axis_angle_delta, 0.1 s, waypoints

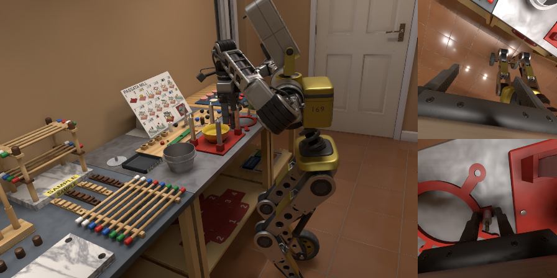R 317 -307 22, 0 0 -100, 34 94 0, 33. L 239 299 326, 0 0 -100, -8 -100 0, 110. Base. Camera 81 1287 709, 21 -88 -43, -98 -19 -10

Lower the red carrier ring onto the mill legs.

right position: 0.0 0.0 0.1; gripper: 0.0
left position: 0.0 0.0 0.0
base: 0.0 0.0 0.0
